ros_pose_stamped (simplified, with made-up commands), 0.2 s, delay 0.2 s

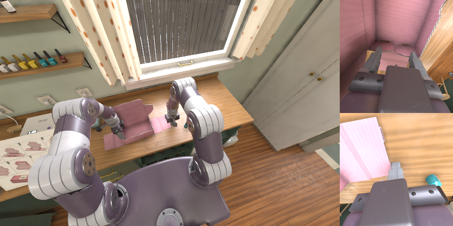R 452 -183 12, -1 0 -100, 8 -100 0, 0. L 461 181 74, 1 0 -100, -100 -7 -1, 71. Base. Camera 8 -23 813, 55 -18 -81, -31 -95 0
right_pose: {position: {x: 0.4522, y: -0.1828, z: 0.0121}, orientation: {x: 0.999, y: 0.038, z: -0.003, w: 0.001}}
right_gripper: {position: 0.0000}
left_pose: {position: {x: 0.4610, y: 0.1807, z: 0.0741}, orientation: {x: -0.731, y: 0.682, z: -0.001, w: 0.004}}
left_gripper: {position: 0.0708}
base: {forward: 0.0000, left: 0.0000, turn_left: 0.000}

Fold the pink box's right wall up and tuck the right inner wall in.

right_pose: {position: {x: 0.4522, y: -0.1788, z: 0.0209}, orientation: {x: 0.999, y: 0.038, z: -0.004, w: -0.023}}
right_gripper: {position: 0.0032}
left_pose: {position: {x: 0.4603, y: 0.1798, z: 0.0637}, orientation: {x: -0.731, y: 0.682, z: -0.003, w: 0.003}}
left_gripper: {position: 0.0712}
base: {forward: 0.0000, left: 0.0001, turn_left: 0.000}
